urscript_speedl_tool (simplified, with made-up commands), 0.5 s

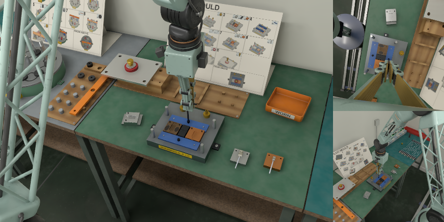R 2 765 769, 0 100 0, 35 0 94, 3. Base. Camera 1672, -7 72 70, 100 9 0

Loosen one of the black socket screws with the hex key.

speedl(in_tool([0.001, 0.006, 0.000, -0.01, 0.00, -1.06]), a=5)
rq_move(255)
set_base([0.000, 0.000, 0.000])
